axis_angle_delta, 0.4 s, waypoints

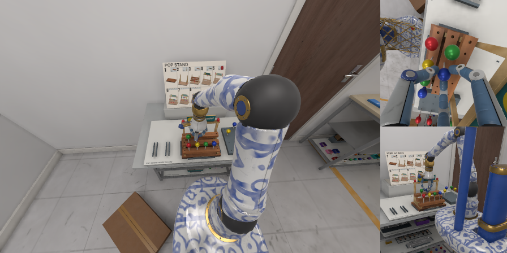R 433 79 155, -1 3 -100, 97 -26 -1, 23, tips 0 -19 146, 18 10 146, -17 10 146. Base. Camera 17 146 738, 64 -4 -77, -7 -100 0

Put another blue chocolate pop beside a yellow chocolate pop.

position: 0.0 0.0 0.1; rotation: -0.75 -0.65 0.11 0.7; gripper: 3.6; thumb: 0.0 -0.7 0.0; index: 0.6 0.3 0.0; middle: -0.6 0.4 0.0
base: 0.0 0.0 0.0
